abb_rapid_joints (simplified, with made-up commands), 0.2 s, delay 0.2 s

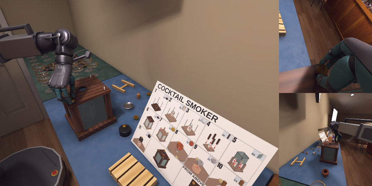R joints 56 97 146 -37 -97 90, 306 -588 1081, 1 -2 -100, -87 -49 0, 20, tips 14 28 122, 24 64 123, 6 63 123, -8 28 67, -17 30 57. Torso joints 706. Base. Camera 71 -1134 1457, 64 52 -56, 61 -79 -2
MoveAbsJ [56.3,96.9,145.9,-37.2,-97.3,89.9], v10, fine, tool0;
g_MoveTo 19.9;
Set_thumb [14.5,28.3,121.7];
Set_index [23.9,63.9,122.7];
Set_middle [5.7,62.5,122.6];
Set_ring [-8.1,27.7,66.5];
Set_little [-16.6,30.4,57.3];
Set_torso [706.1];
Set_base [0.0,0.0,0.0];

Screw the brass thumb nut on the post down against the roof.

MoveAbsJ [56.7,96.6,190.8,-35.7,-110.3,107.3], v1000, fine, tool0;
g_MoveTo 5.2;
Set_thumb [17.6,42.4,117.7];
Set_index [22.6,56.1,120.9];
Set_middle [5.7,55.5,119.5];
Set_ring [-8.1,28.9,63.8];
Set_little [-16.6,31.4,57.3];
Set_base [0.2,0.1,0.0];
